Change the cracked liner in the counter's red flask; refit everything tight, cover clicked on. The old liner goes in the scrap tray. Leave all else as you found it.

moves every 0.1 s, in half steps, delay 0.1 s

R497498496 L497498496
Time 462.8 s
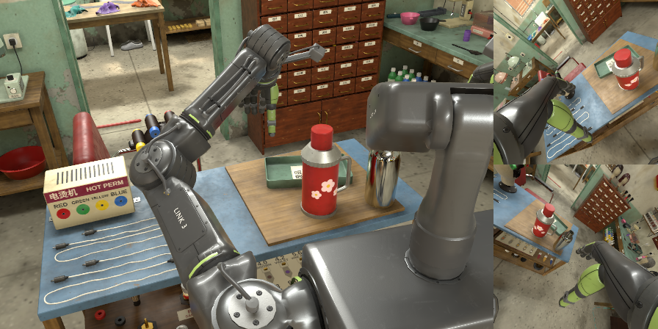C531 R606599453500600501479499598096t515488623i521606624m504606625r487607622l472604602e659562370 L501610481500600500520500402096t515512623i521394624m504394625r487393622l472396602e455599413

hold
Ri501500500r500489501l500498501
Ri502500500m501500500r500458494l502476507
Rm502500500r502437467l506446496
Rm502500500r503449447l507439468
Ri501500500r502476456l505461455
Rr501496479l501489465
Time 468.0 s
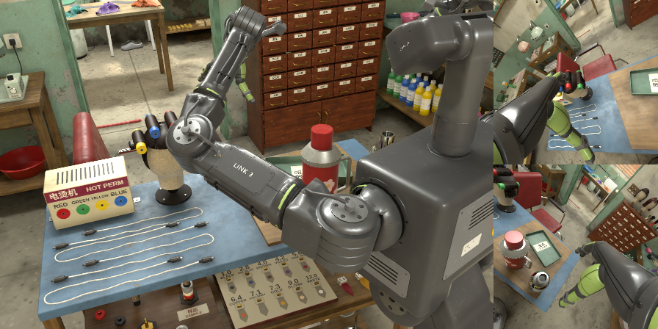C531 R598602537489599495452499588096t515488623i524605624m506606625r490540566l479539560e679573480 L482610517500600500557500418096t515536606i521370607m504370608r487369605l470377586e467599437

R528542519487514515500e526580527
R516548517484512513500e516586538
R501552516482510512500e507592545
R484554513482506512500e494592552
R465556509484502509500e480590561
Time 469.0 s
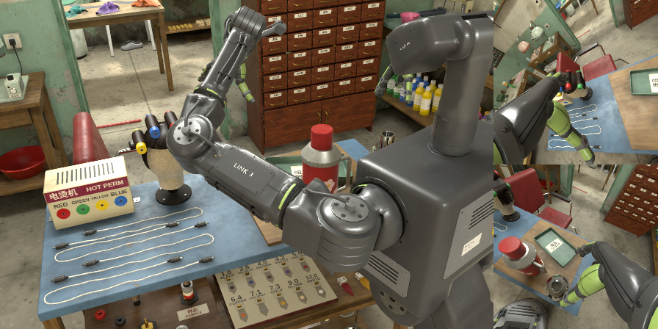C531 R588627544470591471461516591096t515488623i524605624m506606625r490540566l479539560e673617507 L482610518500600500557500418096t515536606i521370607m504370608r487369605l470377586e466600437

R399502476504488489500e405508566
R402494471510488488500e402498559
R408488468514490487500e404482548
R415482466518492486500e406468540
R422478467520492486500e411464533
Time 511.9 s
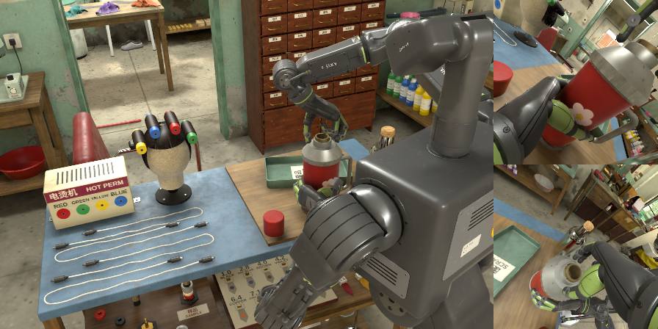C531 R541649529500600500600500499064t515507625i523585626m506585626r490540566l478539560e586582516 L541687529544520588589501455096t519512623i522393623m505397626r488397622l472396602e504686412

R502500500502602500500t500511499i500494500m500495499r500500499l501500499
R502498498500602500500t500497500i500503500m500503501r500500501l501500501
R502498498500602500500i500502500
R502500500500604500500t500494500
R502500500502604500500
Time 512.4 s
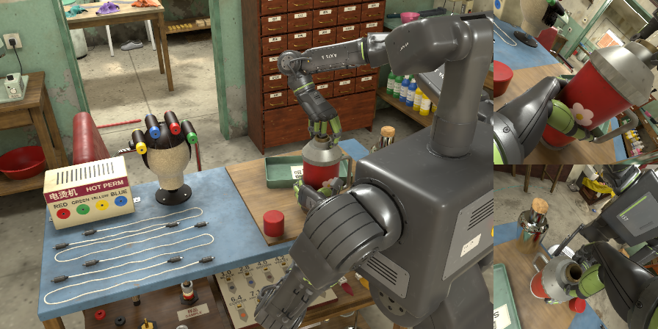C531 R541649529501600500557500418058t515511625i524584626m506584626r490540566l479539560e590587520 L541687529544520588589501455096t519512623i522393623m505397626r488397622l472396602e504686412

R500498498502602500500
R500498498500602500500e593502518
R500500498500602502500
R500500498502598502500t500501500e597492503
R499498496502580500500e579498498
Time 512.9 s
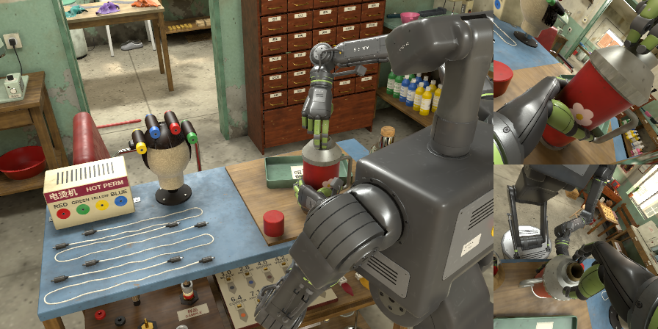C531 R541649529501600500465500406062t515508625i524585626m506585626r490540566l479539560e612587525 L542687529544521588589502455096t519512623i522393623m504397626r488397622l472396602e504686412

R499496496500558500500
R499498496500532500500
hold
hold
Ri500499500m500499500
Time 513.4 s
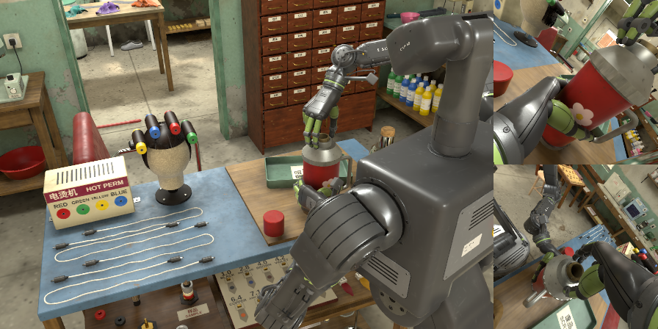C531 R541649529501600500427500432061t515509625i524585626m506585626r490540566l479539560e624586524 L541687529544521588589502455096t519512623i522393623m504397626r488397622l472396602e504686412

Rt500504500i500496500m500495500
hold
Rt500504500i500495500m500494500
Rt500504500i500495500m500494500
Rt500504500i500495500m500494500
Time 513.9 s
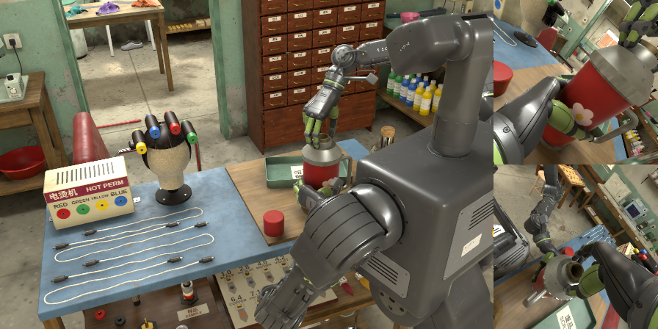C531 R541649529501600500427500432052t515512625i524580626m506579626r490540566l479539560e624586524 L542687529544521588589502455096t519512623i522393623m504397626r488397622l472396602e504686412

Rt500504500i500495500m500499500
Rt500504500i500499500m500500499
Rt499500500i500499500m500498499
Rt501513498i499492499m500490498r500500498l500500498
Rt502526494i498485497m500484496r500500497
Rt503535489i498480495m499480493l500500497
Rt503534490m499481494r500500497
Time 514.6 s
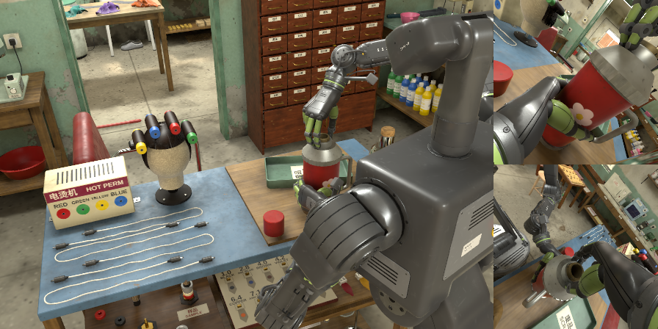C531 R541650529501600500427500432043t515518624i524576626m506576626r490540564l479540558e624586524 L542687529544521588589502455096t519512623i522393623m504397626r488397622l472396602e504686412

R500496498500488500500t503535489i498480495m500480493r500500497l501501498
R500496498500472500500m500480494l501501498
R500496498500450500500r500500497l501501498
R500496498500430500500 Li498527505m499518500
R500496498500414500500r500501497l500500498
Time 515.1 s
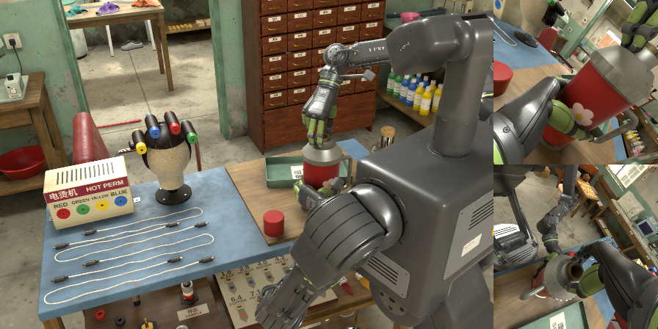C531 R541649529501600500449500414042t516518624i524575625m505576626r490540560l479541555e620588525 L542687529543521588589502455096t519512623i522393623m504397626r488397622l472396602e504686412

R500496498500404500500
R499496496500398500500t501535489r500501498l500500498
R499496496500398500500
R501496496498396500500r500501498l500501498
R502496498498394498500e432496477
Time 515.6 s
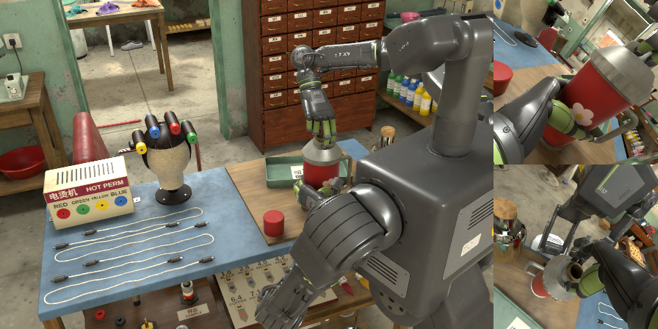C531 R541649529500600500536500407042t516518625i524575625m505575626r490541557l479541552e598593525 L542687529543521588589501455096t519512623i522393623m505397626r488397622l472396602e504686412

R499496496500394498500e443476471
R499496496500398500500r499501499e459464472
R502496498500396500500e474458473
R502496498500396500500
R502496498498396498500e505466487
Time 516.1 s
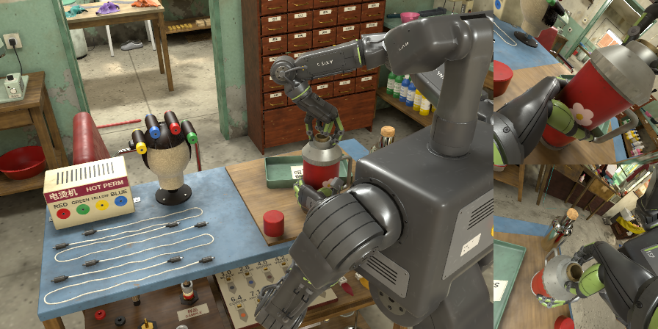C531 R541649529500600501598500478042t516518625i524575625m505575626r490543556l478542551e586586518 L542687529544521588589502455096t519512623i522393623m505397626r488397622l472396602e504686412

R502496498498398498500
R502496498500396500500t500535489m501481494
R502496498500398500500
R502496498500396500500
R502496500498398498500e561482508
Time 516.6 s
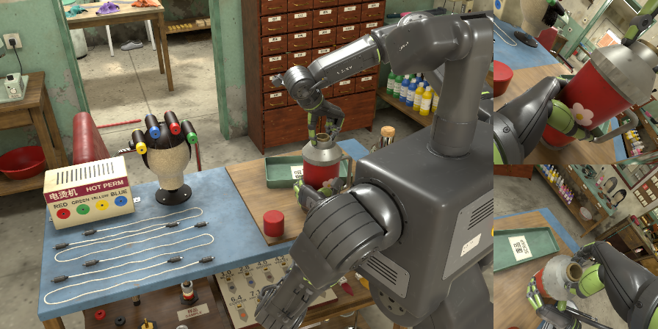C531 R541649529500600500573500568042t516518625i524575625m506575626r490543556l478542551e592578517 L542687529544521588589502455096t519512623i522393623m505397626r488397622l472396602e504686412

R502496500498398498500e575496515
R502498498500396500500
R500498498500396502500
R502498498498398502500
R502496498498398500500
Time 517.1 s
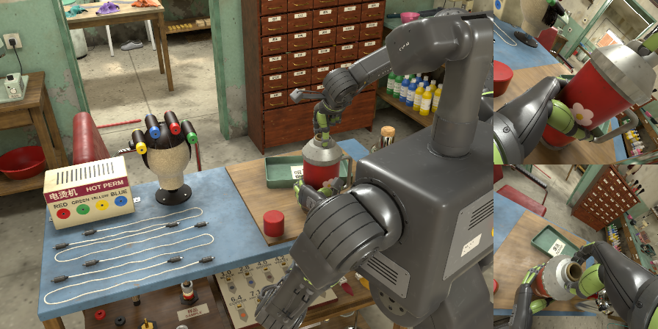C531 R541649529501600500485500599042t516518624i524575625m506575626r490543556l478542551e613578521 L542687529543521588589502455096t519512623i522393623m505397626r488397622l472396602e504686412

R500494498498396500500e599534504
R500492498498410502500
R500490498498430502500
R500492500498456502500
hold
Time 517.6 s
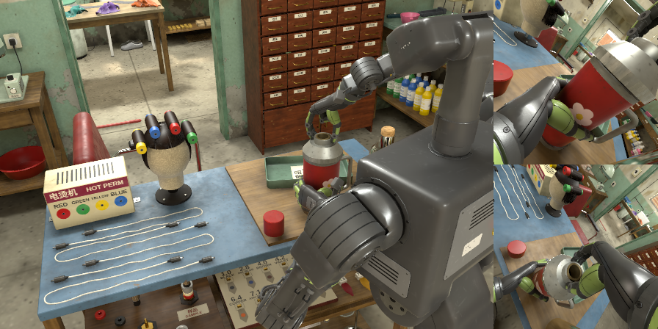C531 R541647529500600500418500557042t514518624i524574625m507576626r490543556l478542551e635586523 L542687529544521588589502455096t519511623i522393623m505397626r488397622l472396602e504686412

R498498498500496500500
R498498498
hold
hold
R500490498500502500500
R500480498500506500500t504536489
